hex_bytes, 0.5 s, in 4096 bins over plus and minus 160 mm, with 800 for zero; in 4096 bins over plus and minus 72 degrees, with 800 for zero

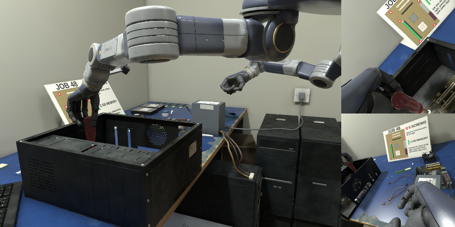R 272 196 1212, -27 56 -78, -92 9 39, 8, tips 18 30 106, 18 64 108, 7 43 74, -10 40 66, -21 40 59. L -268 226 841, -2 100 0, 77 1 -64, 23, tips 16 -28 125, 22 -67 126, 4 -63 125, -13 -59 121, -28 -61 109. Base. Camera 411, 0 24 97, 100 2 0

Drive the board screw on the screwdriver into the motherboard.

7FD805800800800800E9A8008008008008008008008008008008008008008008008027DD7FF80D813C81EB4800800800800800800800800800800800800800800800800800800
